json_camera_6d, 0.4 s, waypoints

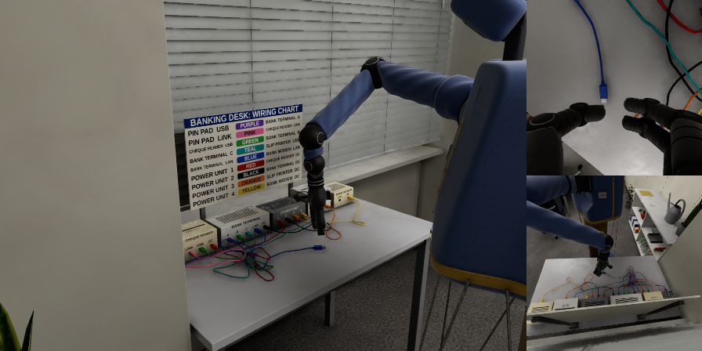R 213 207 1557, 12 95 29, 2 -30 95, 25, tips 0 -24 158, 15 23 160, -15 23 160. Camera 721, -2 -96 -29
{"arm": {"position": [0.213, 0.207, 1.557], "rotation": [-0.993, 0.105, 0.054, 0.021, -0.297, 0.955], "gripper": 0.025, "thumb": [0.000, -0.024, 0.158], "index": [0.015, 0.023, 0.160], "middle": [-0.015, 0.023, 0.160]}}

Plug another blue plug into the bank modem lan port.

{"arm": {"position": [0.209, 0.229, 1.547], "rotation": [-0.975, 0.169, -0.145, -0.189, -0.285, 0.940], "gripper": 0.025, "thumb": [0.000, -0.025, 0.158], "index": [0.015, 0.023, 0.160], "middle": [-0.015, 0.023, 0.160]}}
